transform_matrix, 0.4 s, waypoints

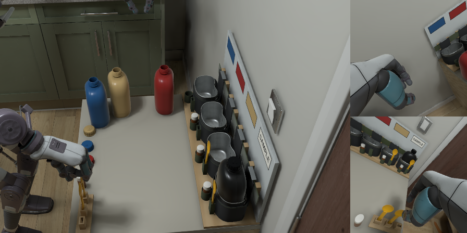R 526 -410 204, 6 0 -100, 100 -4 6, 12, tips 21 35 153, 23 81 155, 9 54 93. L 628 386 285, 15 2 -99, -98 -11 -15, 23, tips 21 -36 153, 29 -80 155, 5 -80 155. Base. Camera 816 -1060 1102, -2 71 -70, 100 4 1
right matrix: 0.044 0.997 0.064 0.526 0.999 -0.044 -0.002 -0.410 0.001 0.064 -0.998 0.204; gripper: 0.012; thumb: 0.021 0.035 0.153; index: 0.023 0.081 0.155; middle: 0.009 0.054 0.093
left matrix: 0.108 -0.983 0.151 0.628 -0.994 -0.106 0.021 0.386 -0.005 -0.152 -0.988 0.285; gripper: 0.023; thumb: 0.021 -0.036 0.153; index: 0.029 -0.080 0.155; middle: 0.005 -0.080 0.155
base: 0.000 0.000 0.000

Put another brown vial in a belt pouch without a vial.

right matrix: 0.041 0.997 0.063 0.526 0.999 -0.041 -0.010 -0.411 -0.008 0.063 -0.998 0.197; thumb: 0.022 0.035 0.153; middle: 0.008 0.054 0.093
left matrix: 0.108 -0.983 0.149 0.629 -0.994 -0.106 0.022 0.387 -0.006 -0.151 -0.989 0.284; index: 0.029 -0.081 0.155
